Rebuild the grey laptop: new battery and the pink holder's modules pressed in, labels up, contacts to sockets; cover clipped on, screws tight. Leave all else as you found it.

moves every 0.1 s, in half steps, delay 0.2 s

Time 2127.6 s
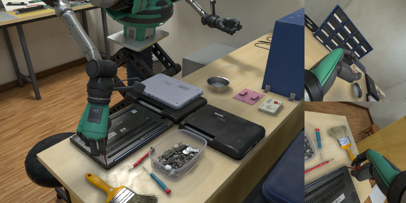C531 R462625394493597525483523404010t514532624i524558625m506556624r490544556l478542550e428530467 L590595575479500402402500521042t515482624i523425626m506425625r490460566l479461560e535562691

R500514503503524500500
R499514504503524500500
hold
R500514503502506501500
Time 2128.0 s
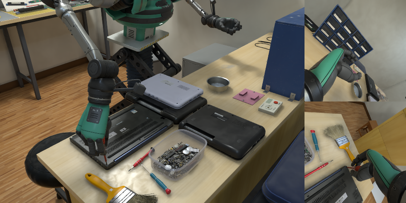C531 R462625394496596526472524407010t515533624i524558625m506556624r490544556l478542550e428531467 L590594575478500402402500522042t515482624i523425626m506425625r490460566l479461560e535562691

hold
Rt504521493i498489496m500494498
R500512503
R500502503t504520493i498490496
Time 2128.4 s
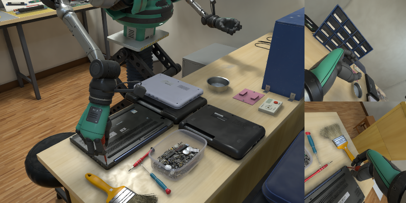C531 R462625395497596526466524409010t515533624i524558625m506556624r490544556l478542550e429531466 L590594575479500402402500521042t515482624i523425626m506425625r490460566l479461560e535562691

R500494503t504519493m500495498
R500488500t503518494
R500484500
R499488502
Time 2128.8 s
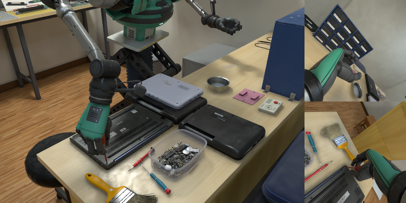C531 R462624395497596527466524409010t517533624i524558625m506556625r490544556l478542550e429531467 L590594574479500402402500521042t515482624i523425626m506425625r490460566l479461560e535562691

hold
hold
R501500498
hold
